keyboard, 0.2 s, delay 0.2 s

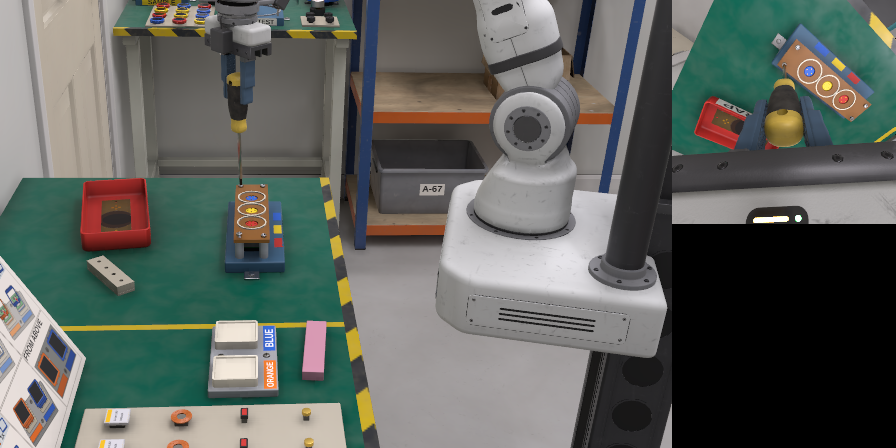R -145 464 1390, 0 100 0, 74 0 -67, 31. Base. Camera 691, 2 45 89, 100 -4 0

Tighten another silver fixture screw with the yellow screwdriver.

> w1 e17 x31
